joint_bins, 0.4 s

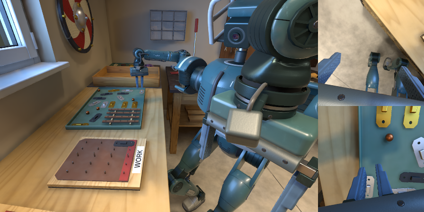R joints 84 132 -77 115 -82 97 -87, 139 -571 92, 0 1 -100, 95 -32 0, 19. L joints 142 47 -119 99 -55 97 -134, 415 243 250, 0 0 -100, 0 -100 0, 110. Torso joints 244. Base. Camera 613 307 455, -52 -72 -46, -82 58 2

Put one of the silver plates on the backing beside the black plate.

132 136 106 82 116 116 117 43 128 128 128 129 128 127 128 255 129 128 128 128
